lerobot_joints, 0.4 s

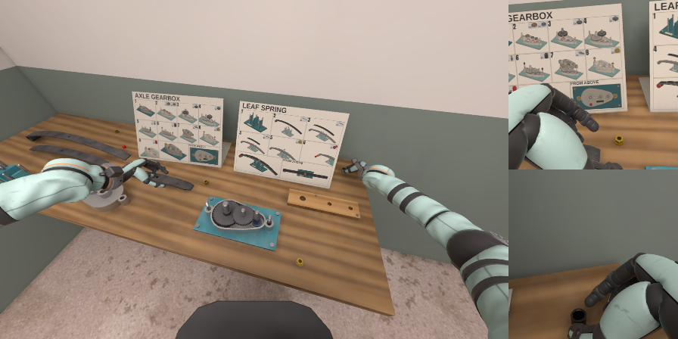R joints 42 50 -43 59 36 -31 111, 665 -413 21, 53 41 -74, 62 -79 0, 12, tips 13 22 104, 13 57 105, 5 36 62. L joints 23 88 -28 122 76 -35 83, 465 273 191, 12 -63 -77, -98 -18 0, 25, tips 13 -13 104, 13 -65 106, 5 -36 62. Torso joints 280. Base. Head 0 41. Camera 123 0 589, 69 0 -73, 0 -100 0
{"right_j1.pos": 42.3, "right_j2.pos": 50.5, "right_j3.pos": -43.5, "right_j4.pos": 59.0, "right_j5.pos": 36.1, "right_j6.pos": -31.0, "right_j7.pos": 111.0, "right_grip.pos": 15, "right_thumb_x.pos": 12.5, "right_thumb_y.pos": 22.1, "right_thumb_z.pos": 104.1, "right_index_x.pos": 12.7, "right_index_y.pos": 57.0, "right_index_z.pos": 105.4, "right_middle_x.pos": 4.9, "right_middle_y.pos": 36.4, "right_middle_z.pos": 61.8, "left_j1.pos": 22.8, "left_j2.pos": 88.1, "left_j3.pos": -27.8, "left_j4.pos": 122.1, "left_j5.pos": 76.1, "left_j6.pos": -35.1, "left_j7.pos": 83.1, "left_grip.pos": 31, "left_thumb_x.pos": 12.5, "left_thumb_y.pos": -13.4, "left_thumb_z.pos": 104.4, "left_index_x.pos": 12.5, "left_index_y.pos": -65.3, "left_index_z.pos": 105.7, "left_middle_x.pos": 5.4, "left_middle_y.pos": -36.4, "left_middle_z.pos": 62.3, "t1.pos": 280.0, "forward.pos": 0.0, "left.pos": 0.0, "turn_left.pos": 0.0, "pan.pos": 0.0, "tilt.pos": 41.4}

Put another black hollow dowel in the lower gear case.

{"right_j1.pos": 42.8, "right_j2.pos": 48.9, "right_j3.pos": -43.5, "right_j4.pos": 56.9, "right_j5.pos": 35.0, "right_j6.pos": -30.3, "right_j7.pos": 110.9, "right_grip.pos": 17, "right_thumb_x.pos": 12.6, "right_thumb_y.pos": 20.7, "right_thumb_z.pos": 104.8, "right_index_x.pos": 12.1, "right_index_y.pos": 58.0, "right_index_z.pos": 105.9, "right_middle_x.pos": 4.8, "right_middle_y.pos": 37.1, "right_middle_z.pos": 61.8, "left_j1.pos": 22.8, "left_j2.pos": 88.1, "left_j3.pos": -27.8, "left_j4.pos": 122.1, "left_j5.pos": 76.2, "left_j6.pos": -35.0, "left_j7.pos": 83.0, "left_grip.pos": 31, "left_thumb_x.pos": 12.5, "left_thumb_y.pos": -13.5, "left_thumb_z.pos": 104.5, "left_index_x.pos": 12.6, "left_index_y.pos": -65.4, "left_index_z.pos": 105.6, "left_middle_x.pos": 5.4, "left_middle_y.pos": -36.6, "left_middle_z.pos": 61.9, "t1.pos": 280.0, "forward.pos": 0.1, "left.pos": -0.2, "turn_left.pos": 0.0, "pan.pos": 0.1, "tilt.pos": 41.4}
